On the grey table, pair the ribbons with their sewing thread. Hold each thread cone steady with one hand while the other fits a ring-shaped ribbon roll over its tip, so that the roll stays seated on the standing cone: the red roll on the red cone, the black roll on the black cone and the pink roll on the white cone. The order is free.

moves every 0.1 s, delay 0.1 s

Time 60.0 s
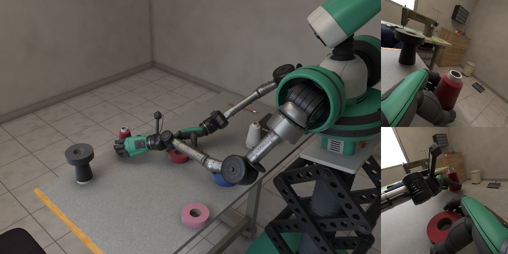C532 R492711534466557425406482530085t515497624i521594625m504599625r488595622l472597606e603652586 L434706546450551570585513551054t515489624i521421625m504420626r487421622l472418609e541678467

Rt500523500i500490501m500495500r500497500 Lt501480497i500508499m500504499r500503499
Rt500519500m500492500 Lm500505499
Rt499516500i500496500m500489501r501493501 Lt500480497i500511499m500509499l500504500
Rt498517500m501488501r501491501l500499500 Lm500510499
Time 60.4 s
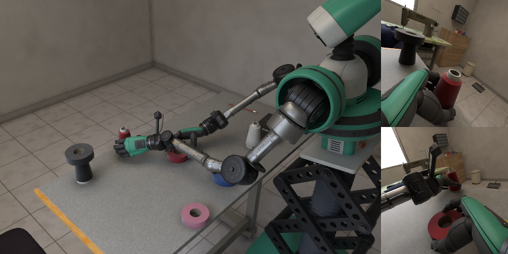C532 R492711534466557425406482530075t517505625i521585626m504603625r487599621l472594607e603652586 L434706546450551570585513551050t516485624i521421625m504419625r487420621l472421609e541678467

Rt498516500 Lr501504500
Rt498517499r501492501 Lt499480497
Rt498518499 L500497500
L500493500
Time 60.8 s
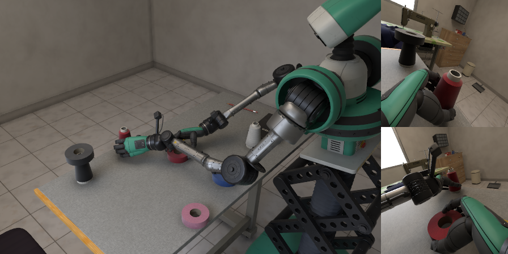C532 R492711534465557425406482530075t517504625i521584627m504602625r487598621l472593607e603652586 L434706546450551570585513551050t516486624i521423625m504420626r488420622l473424609e541678467

L500488500
Rt497517499i500500499 L501482499
Rt497516499m501490500 L501479495
Rt497515500i500501500 L500477489
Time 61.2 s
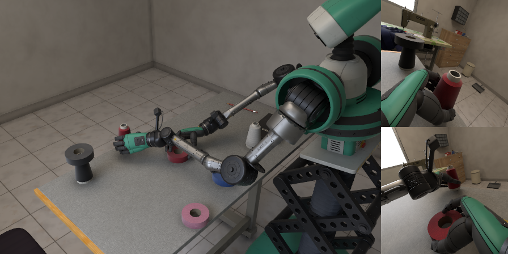C532 R492711534465557425406482530075t516504625i521584626m504602625r487598621l472593607e603652586 L434701546450551570585512551050t515486624i521423625m504420626r488420622l473424609e540678466

Rt497512500i500503500m501494500r502496501 L500479480
Rt497509500i500504500m501495500r501497501 L500484471
Rt498507501r501496501 L501490462e501488463
Rr501496501 L500493456500501500500
